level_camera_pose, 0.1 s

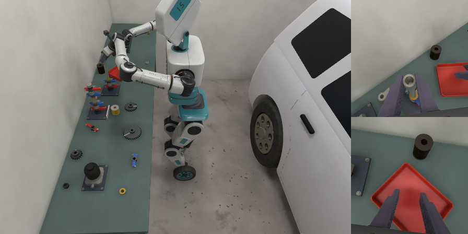R -416 1019 1498, -37 93 -2, -4 0 100, 45. L -457 853 1289, -57 77 30, 46 0 89, 25. Base. Camera 1129, 3 74 67, 100 -4 0
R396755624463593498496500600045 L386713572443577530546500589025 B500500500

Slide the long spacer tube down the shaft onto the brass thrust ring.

L386721572443576530546500589000
